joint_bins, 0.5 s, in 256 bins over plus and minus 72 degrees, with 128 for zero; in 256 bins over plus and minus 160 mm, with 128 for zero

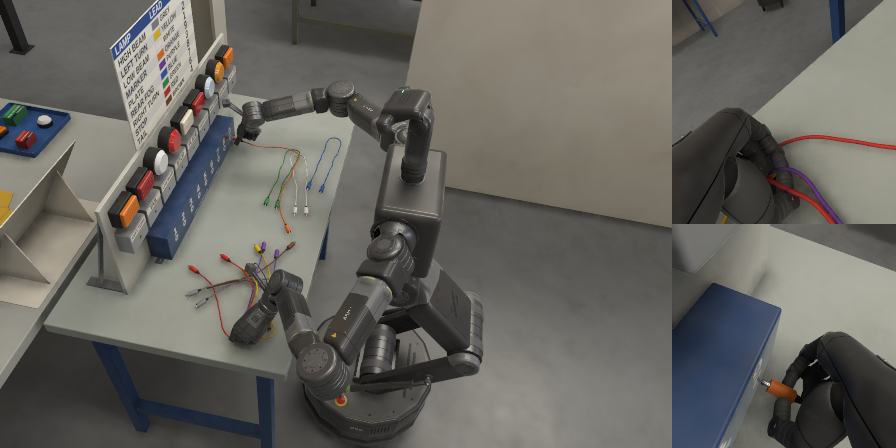R joints 90 44 -100 67 -120 73 -50, 644 -408 31, 38 20 -90, 1 -98 -21, 2, tips 18 34 106, 18 58 107, 6 45 62, -10 43 55, -22 43 50. L joints 65 74 -89 134 -152 91 -41, 386 344 -6, 29 -12 -95, -40 -92 0, 0, tips 19 -38 104, 20 -50 105, 6 -45 62, -10 -43 56, -22 -42 51. Torso joints 280. Base. Camera 71 1073 1299, 8 -68 -73, -98 -20 8

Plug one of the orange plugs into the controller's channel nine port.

128 126 128 124 129 127 126 0 128 129 127 128 126 127 128 128 129 128 128 128 128 128 128 128 128 128 128 128 128 128 0 128 128 128 128 128 128 128 128 128 128 128 128 128 128 128 128 128 128 128
